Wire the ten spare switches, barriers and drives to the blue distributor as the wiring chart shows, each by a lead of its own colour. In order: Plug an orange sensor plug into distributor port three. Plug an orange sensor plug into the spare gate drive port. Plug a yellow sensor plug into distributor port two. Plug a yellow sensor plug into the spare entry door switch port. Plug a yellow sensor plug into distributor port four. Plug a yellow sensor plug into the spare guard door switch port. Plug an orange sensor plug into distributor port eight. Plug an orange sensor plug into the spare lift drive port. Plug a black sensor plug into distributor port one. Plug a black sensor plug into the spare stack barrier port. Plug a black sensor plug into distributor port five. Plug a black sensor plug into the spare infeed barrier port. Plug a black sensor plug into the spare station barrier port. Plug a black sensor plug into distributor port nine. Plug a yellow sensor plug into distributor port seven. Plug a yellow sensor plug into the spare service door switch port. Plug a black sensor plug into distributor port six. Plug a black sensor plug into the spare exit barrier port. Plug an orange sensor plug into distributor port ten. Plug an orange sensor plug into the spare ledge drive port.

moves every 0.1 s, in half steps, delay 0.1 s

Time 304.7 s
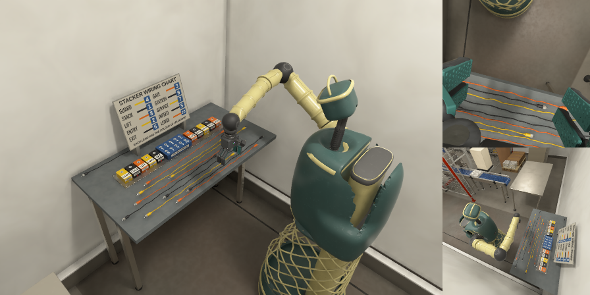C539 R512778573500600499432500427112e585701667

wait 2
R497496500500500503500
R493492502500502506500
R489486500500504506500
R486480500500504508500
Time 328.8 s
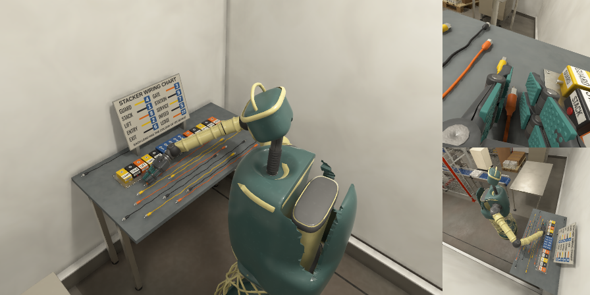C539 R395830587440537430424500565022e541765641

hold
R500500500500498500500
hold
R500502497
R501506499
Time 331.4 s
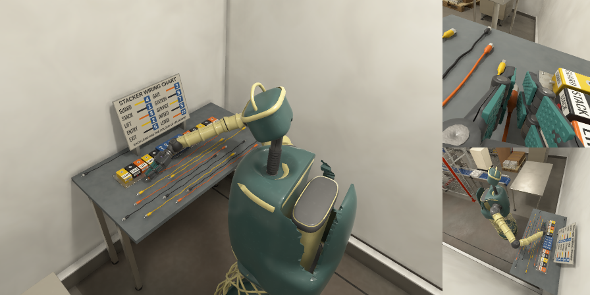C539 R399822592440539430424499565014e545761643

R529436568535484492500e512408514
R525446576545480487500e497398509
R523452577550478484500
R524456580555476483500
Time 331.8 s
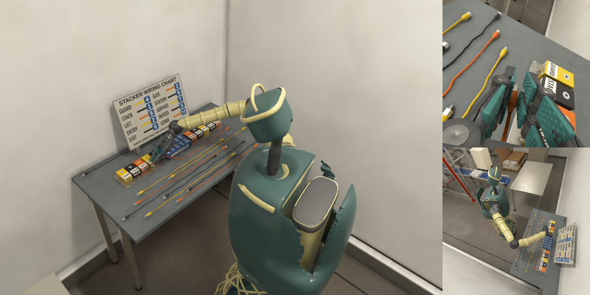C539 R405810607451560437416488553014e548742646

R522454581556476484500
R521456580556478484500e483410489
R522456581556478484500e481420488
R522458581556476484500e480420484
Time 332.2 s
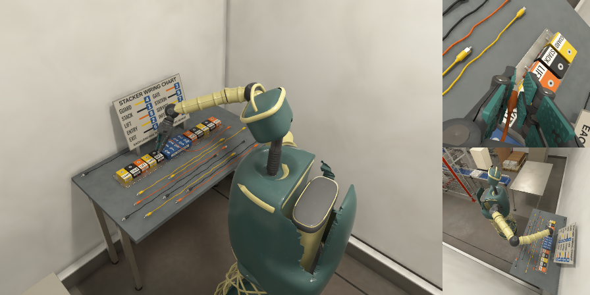C539 R410800624467586460407479531014e545722644

R521458580556476484500e480424481
R521454580556478484500e482428481
R522454581556478484500e487430479
R522462579555472486500e490444482
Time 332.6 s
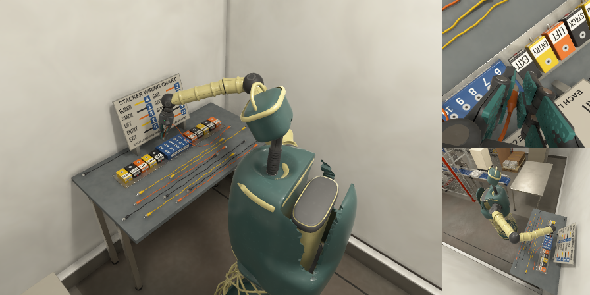C539 R415791642481598494402481506014e543706641

R519476576551468487500e494460486
R518500569544462492500e503480494
R516522559535452495500e511498502
R514546549527446495500e517520511
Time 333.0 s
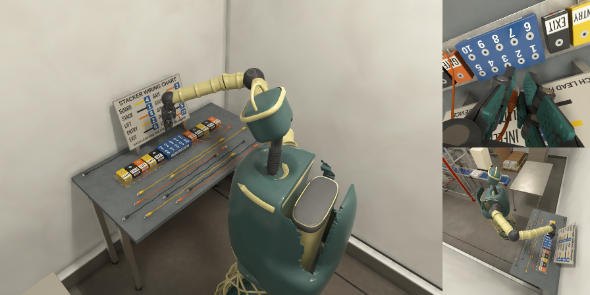C539 R419789658484596523404491475014e542697639

R510560539518444495500
R507566531511446497500
R506560525510452498500
R508546518507464498500
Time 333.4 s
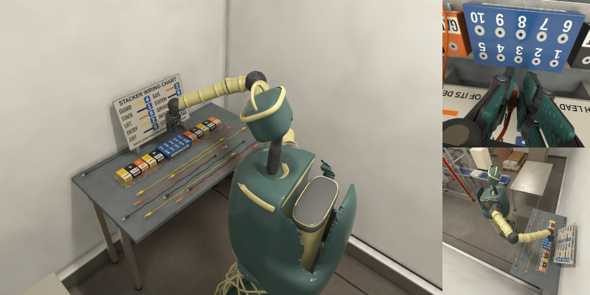C539 R421801667476593527421498438014e546703641

R505530513506474500500e513528510
R500516506503486500500e509518505
hold
hold
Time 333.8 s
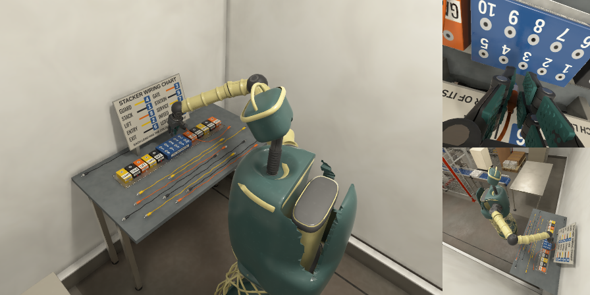C539 R422808670472592526432500426014e548708643

R500498497
hold
hold
R493526493
R490550488
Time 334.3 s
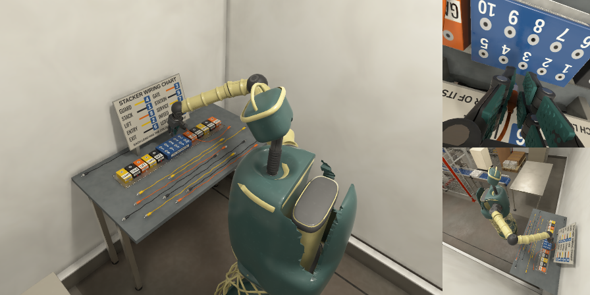C539 R422807670472592526432500426014e548708643

R493554490
R498542496e492524503
R501526499e497518503
R501516499500498500500
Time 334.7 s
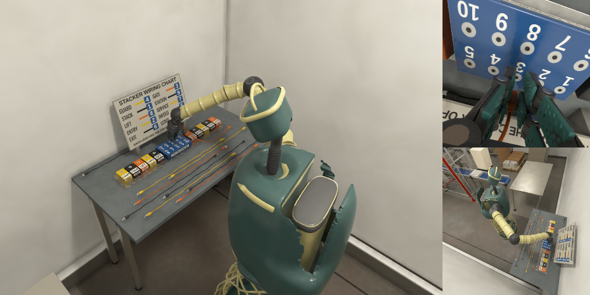C539 R420817668473593526432501426014e544712643

R499510499499498499500
R497506497497500497500
hold
hold
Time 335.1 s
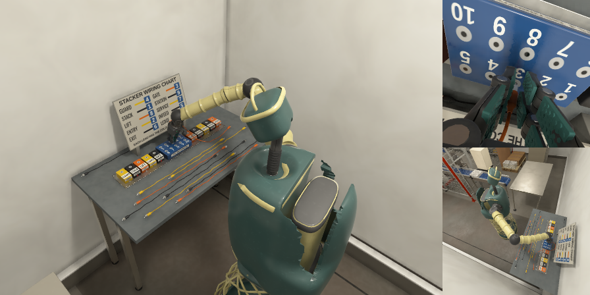C539 R420821668473593525433500426014e543713643

R501502499494500495500
R501502499488500486500
R501502496484500482500
R501502496484500482500
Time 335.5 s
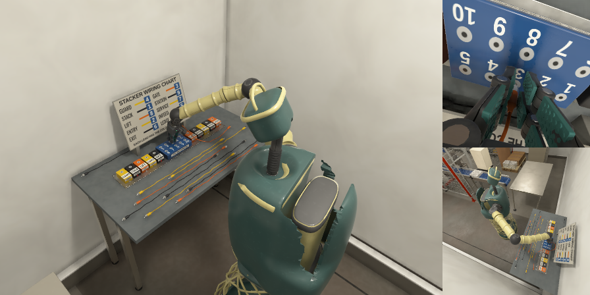C539 R420820668477595521433500426014e541714642

R501510499490500488500
R501520499494500495500
R503524500
R503526500
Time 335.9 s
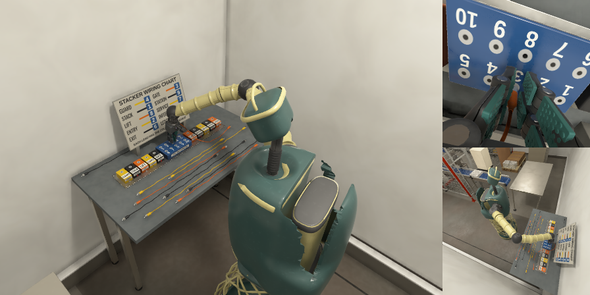C539 R420821668485598514433500426013e537715641

R501522501
R500518503
hold
hold
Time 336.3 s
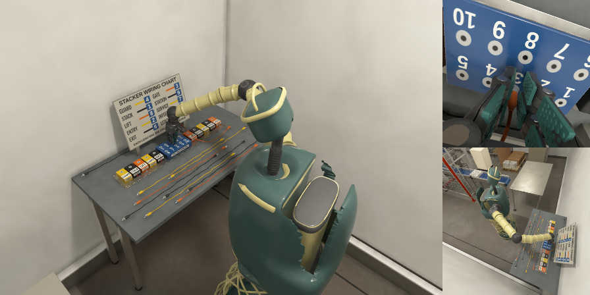C539 R420822668484598514433500426013e536716641

R500510503e499510501
R501502501500500497510e499506501
R501500501500500497507
hold
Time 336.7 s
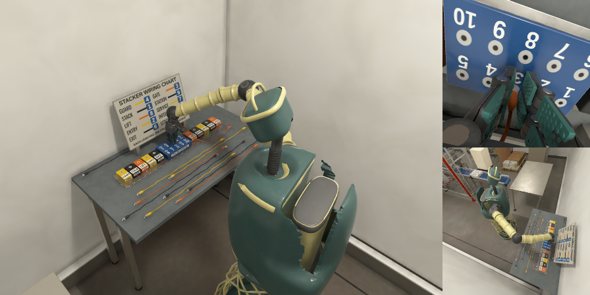C539 R420822668485598514433500426013e537716641

hold
R500500500
hold
hold
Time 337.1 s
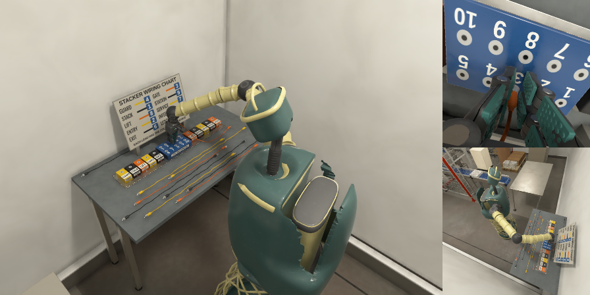C539 R420822668486598514433500426017e537716641

hold
R499496499
R500480497
R503458497
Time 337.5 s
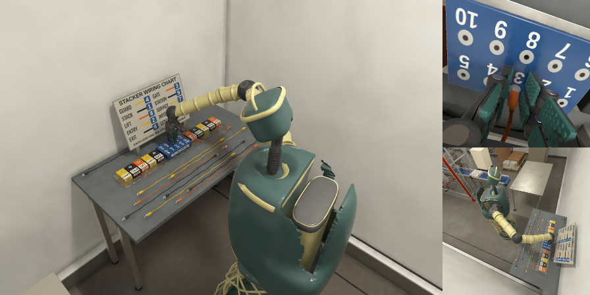C539 R420821669486598514433501426021e536716641

R508428497e521468501
R517408500503496494539e528458499
R544416517512486481500e525454496
R569434540523476470500
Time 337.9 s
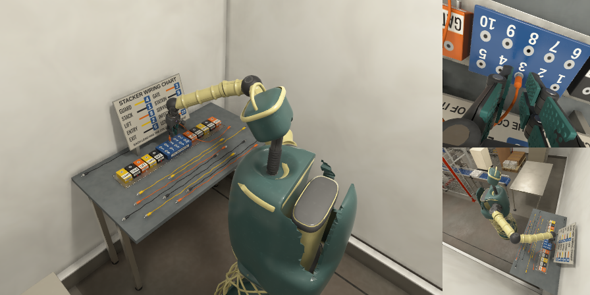C539 R423808668487598514434502425021e541709641

R585456556527472462500
R589472560528470458500e515462492
R591480561531468455500e514470494
R591480561531468455500e517470494
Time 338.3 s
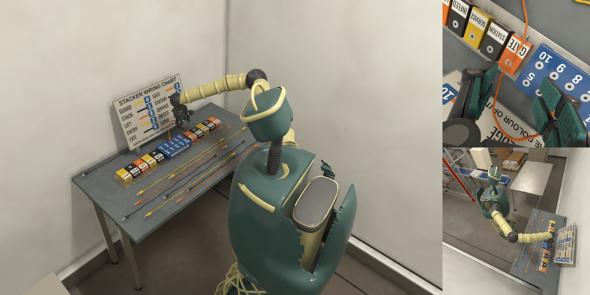C539 R442797681509593536459536416060e546699640

R589478560531468458500e520468494
R589480560530468457500e522470494
R589484560528468455500e521476495
R589490560526468453500e523480497
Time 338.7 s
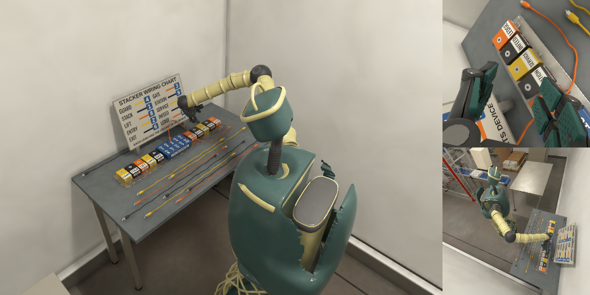C539 R462793695524577559495562422060e551693639

R589500560520468450500e518486498
R588512558515468449500e514494500
R585526556508470447500e506500500
R582536553500474445500e496506502
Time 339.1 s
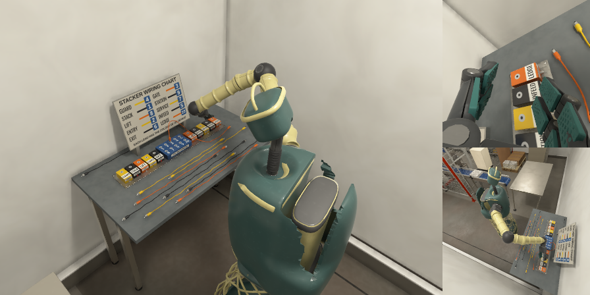C539 R481794708531557576537566435060e556690639

R576544550493478444500e484512502
R571552547490480444500e475520504
R566558543488480442500e468528505
R565558542487482444500e463530504
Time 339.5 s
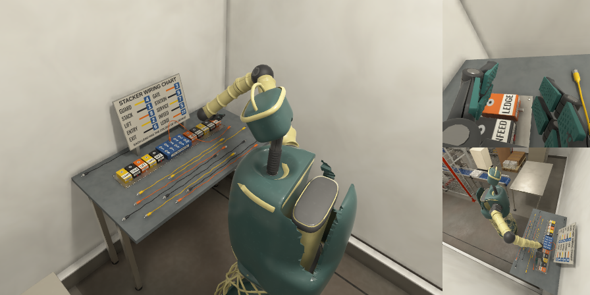C539 R497805720539547579570540441060e554693639

R559554536487486449500e466532504
R550546531487488458500
R536534523491490469500
R523520513495492479500
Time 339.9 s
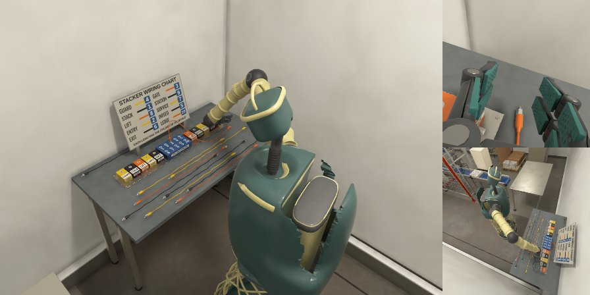C539 R509816728546539580585507448060e547700640

R510508504497496489500
hold
hold
hold
hold
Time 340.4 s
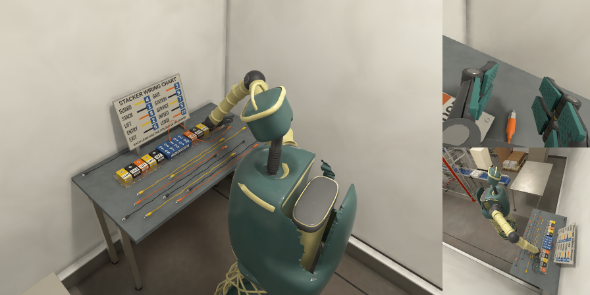C539 R511819729547537580586500450060e544701640

hold
R500498497
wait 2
R501508493500502500462
R502522489500504500500
R504534484500506500500e490528505
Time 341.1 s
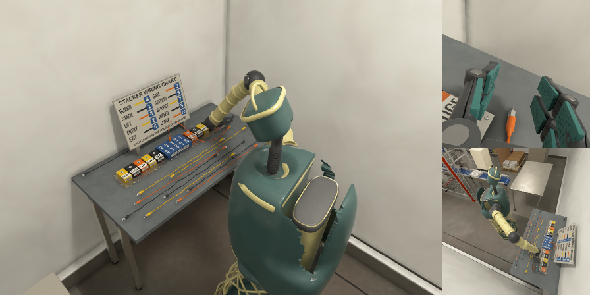C539 R512820728548537580586500449046e544702640

R504540481500506500500e487532505
R504538484501504501500e486528503
R501530490501504501500e484524502
R500524494500502500500e490520502
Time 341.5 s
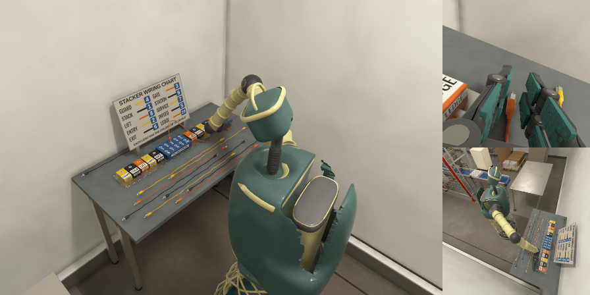C539 R513829725551537578584501445022e541708641

R500520497e493516502
R501512499e496510502
Re501504501
hold
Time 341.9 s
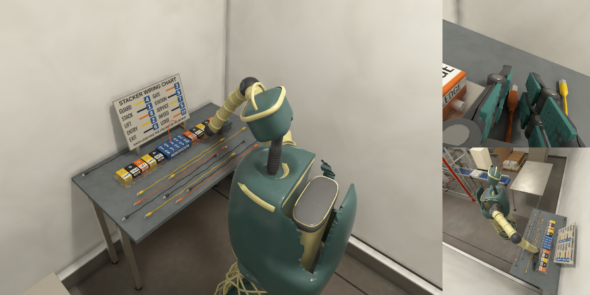C539 R513833725551537577583500445022e539712641

R500498497500500500478
hold
R499498499
hold
